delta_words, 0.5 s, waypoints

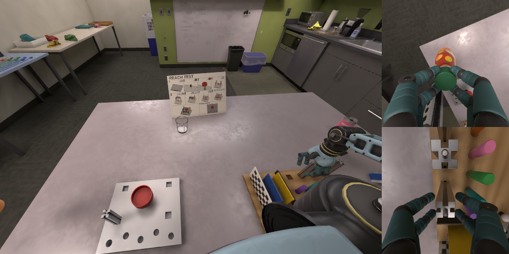R 533 572 309, 0 100 -1, 9 -1 -100, 36, tips 19 -27 131, 19 26 131, -19 26 131, -19 -26 131. L -613 277 110, 0 100 0, 28 0 96, 16, tips 19 16 130, 19 -16 130, -19 -13 130, -19 12 130. Base. Camera 1423, 0 70 71, 100 0 0

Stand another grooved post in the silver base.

R right 0 close 20t500509499i500489498m500489498r500510498 L right 1 up 2 close 15t499475487i506536476m506528483r506471483 B500500500
